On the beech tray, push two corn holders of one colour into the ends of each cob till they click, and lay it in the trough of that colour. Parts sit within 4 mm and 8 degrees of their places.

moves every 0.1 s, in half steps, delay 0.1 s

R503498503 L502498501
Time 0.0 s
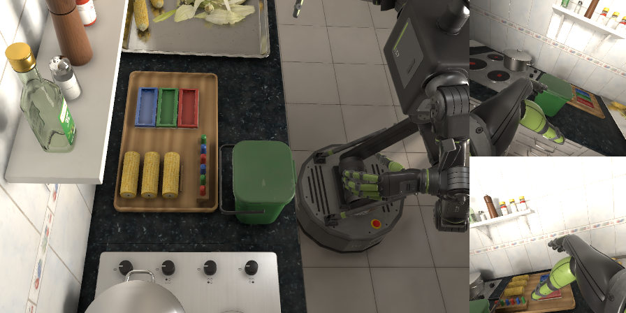C559 R543708502449547428415459534096t515488623i521606624m504606625r487607622l472604602e585752581 L597739392446551567581511557096t515512623i521394624m504394625r487393622l472396602e675787382

B501502500
B505509499
B509518498
B514527496
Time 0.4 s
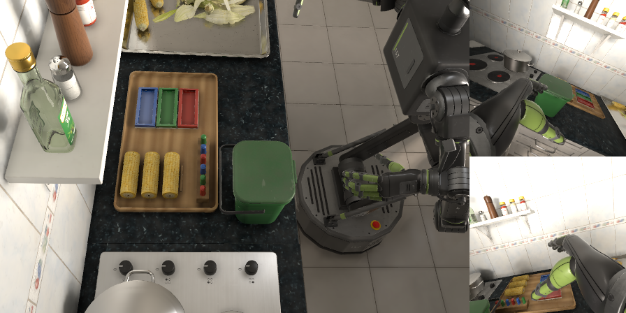C559 R543708501448546428415459534096t515488623i521606624m504606625r487607622l472604602e585752580 L596738391446551567581511557096t515512623i521394624m504394625r487393622l472396602e674787381

B518535495
B523542495
B526548494
B528552493
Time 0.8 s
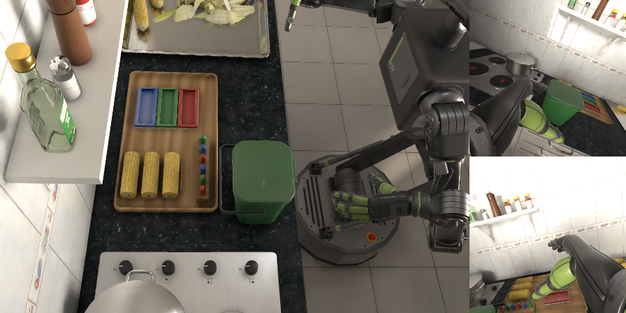C559 R535708486448546429416459535096t515488623i521606624m504606625r487607622l472604602e579751566 L587739374447551568582511556096t515512623i521394624m504394625r487393622l472396602e666787366

B530556493
B531559493
B532560493
B531559492
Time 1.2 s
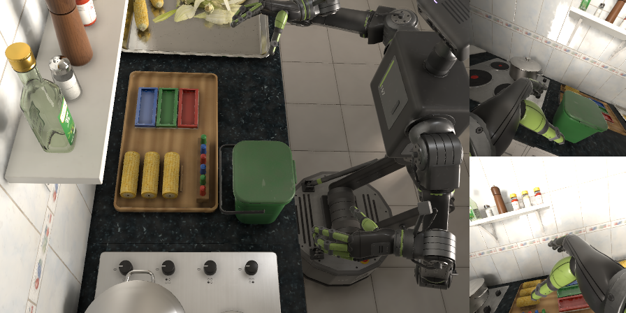C559 R524708463446547430417459537096t515488623i521606624m504606625r487607622l472604602e570752544 L573739351449551569583511554096t515512623i521394624m504394625r487393622l472396602e652787342

B530558493
B529555493
B527550494
B524544494
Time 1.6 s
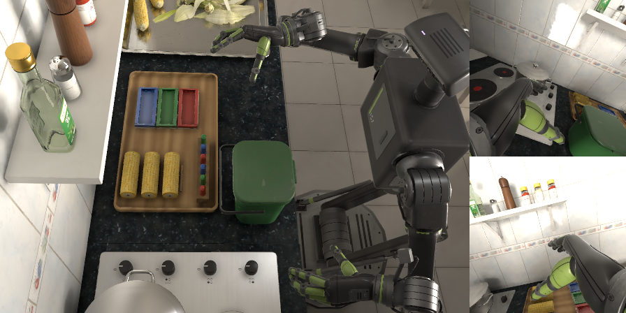C559 R512708440445547431417459538096t515488623i521606624m504606625r487607622l472604602e559752520 L559739327450551570585511552096t515512623i521394624m504394625r487393622l472396602e638787316

B520537495
L504494507 B516530496
B511522497
B506513498
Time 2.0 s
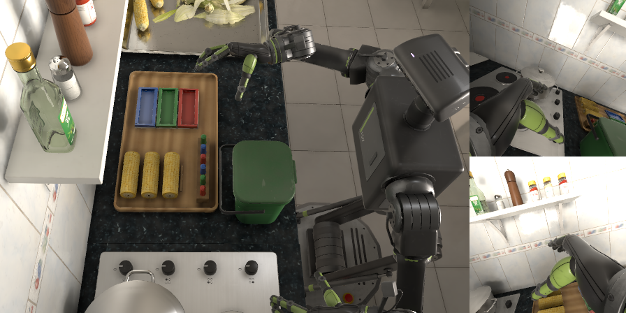C559 R504708427444547432418459540096t515488623i521606624m504606625r487607622l472604602e552752505 L549739313451551571585511551096t515512623i521394624m504394625r487393622l472396602e627787300

hold
hold
hold
hold
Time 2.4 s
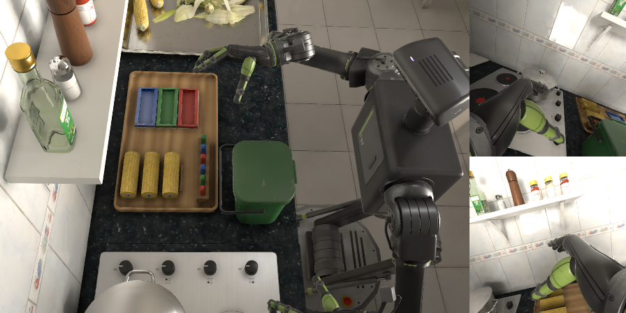C559 R504708426443546432418459540096t515488623i521606624m504606625r487607622l472604602e551752502 L549739312451551571585511551096t515512623i521394624m504394625r487393622l472396602e625787296

hold
hold
hold
hold
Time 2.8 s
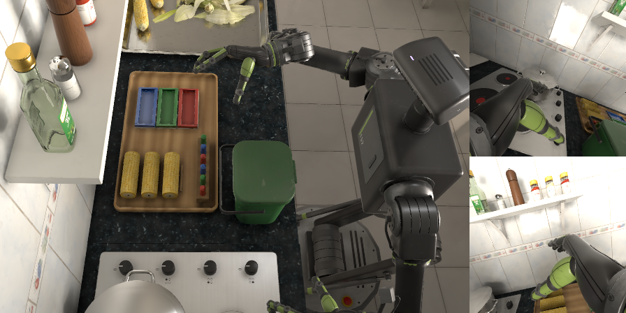C559 R503708425443547432418459540096t515488623i521606624m504606625r487607622l472604602e551752501 L548739311451551571585511551096t515512623i521394624m504394625r487393622l472396602e625787296

hold
hold
hold
Lr500504501
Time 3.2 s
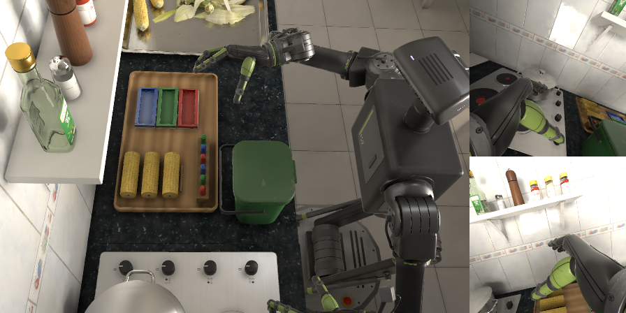C559 R503708426443547432418459540096t515488623i521606624m504606625r487607622l472604602e551752502 L548739312451551571585511551096t515512623i521394624m504394625r487393622l472396602e625787296

Li501500500m501500500r500524499l501512505
Li502500500m502500500r501558481l505543504
Lr502560455l507563481
Li502500500r502540450l505551457
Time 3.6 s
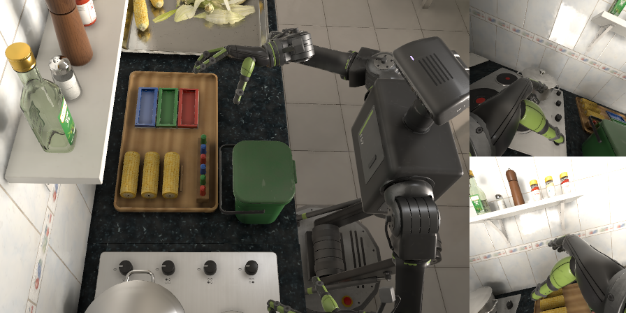C559 R503708426443547432418459540096t515488623i521606624m504606625r487607622l472604602e551752501 L548739312451551571585511551096t515512623i522395624m505394625r487436614l475424609e625787296

Lr502512466l503524457
Lr501501488
Lr501500497l500499491
Lr500500498l500499497
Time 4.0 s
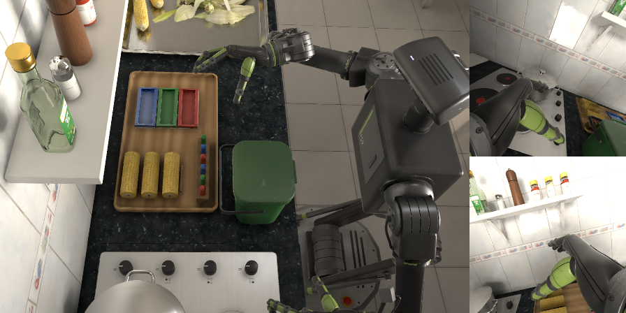C559 R503708426443547432418459540096t515488623i521606624m504606625r487607622l472604602e551752502 L548739312451551571585511551096t515512623i524395624m506394625r490460570l479462563e625787296

Rr500497501 Lr500499496l500499497
Ri501500500m501500500r500476499l501488505
Ri502500500m502500500r501442481l505457504 Lr500500498
Rr502439455l507437481
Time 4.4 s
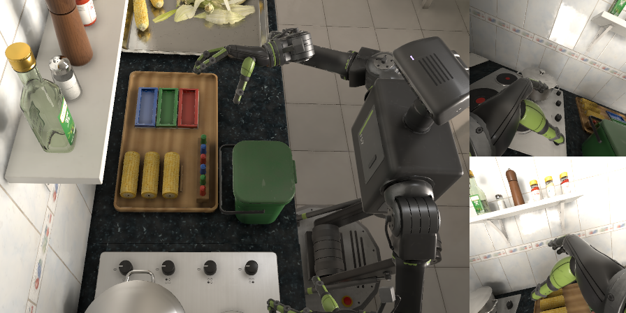C559 R503708426443547432418459540096t515488623i522605624m504606625r487592622l473598606e551752502 L548739312451551571585511551096t515512623i524395624m506394625r490459567l478461560e625787296

Ri502500500r502461450l505449457
Rr502488466l503476457
hold
Rl500501491
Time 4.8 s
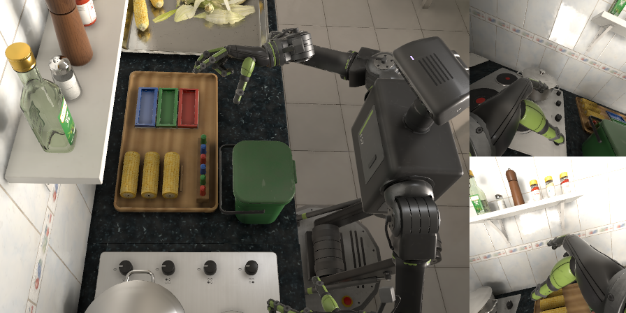C559 R503708426443547432418459540096t515488623i524605624m506606625r490540571l478538566e551752501 L548739312451551571585511551096t515512623i524395624m506394625r490460567l478461560e625787296

R499502504502500499500t500508501i500489501m500492500r500501495l500501495 L498498509501504502500t500492501i500511501m500508500
R489514507505500497500t500512501i500485501m500488500r500501496l500501497 L483498529501512504500t500488501i500515501m500512500
R478530512511500493500t500512501i500487500m500488500 L467496554502522506500t500488501i500513500m500512500
R469540514516502490500t500512500i500489500m500488500 L451494581504534509500t500488500i500511500m500512500
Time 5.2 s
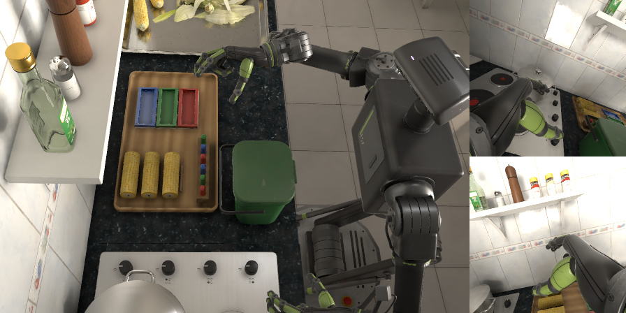C559 R502710426444550433417459539083t515497624i524593626m506597625r490540566l478539560e551752502 L546739316455550574588512546083t515503624i524407626m506403625r490460567l478461560e624787296

R465548517519500487500t500513500i500489500m500488500 L440490596507542513500t500487500i500512500m500512500
R461554518521500484500t500512500i500494500m500488500 L438486603509544512500t500487500i500513500m500512500
R458558519521500484500t500505500i500495500m501495500 L437484605509542512500t500488500i500512500m500512500
R458558519523498484500t500499500i500499500 L435484608509540510500t500489500i500512500m500512500
